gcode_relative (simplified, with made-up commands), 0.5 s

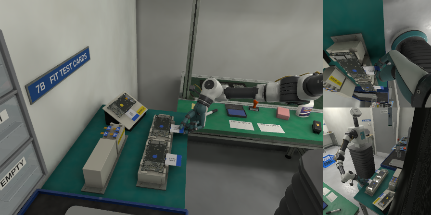R 435 -443 51, 68 70 -21, -24 -7 -97, 0, tips 12 43 123, 21 51 125, 5 53 125, -10 43 56, -22 42 51. Base. Camera 441 309 594, 9 -85 -51, -99 -13 4

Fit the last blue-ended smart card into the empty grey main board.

G91 G1 X3.0 Y2.6 Z2.4 A0.0 B0.0 C0.0 S0.1
M100 (thumb) -7.3 -31.3 16.6
M100 (index) 2.2 17.3 8.2
M100 (middle) 1.1 18.1 10.3
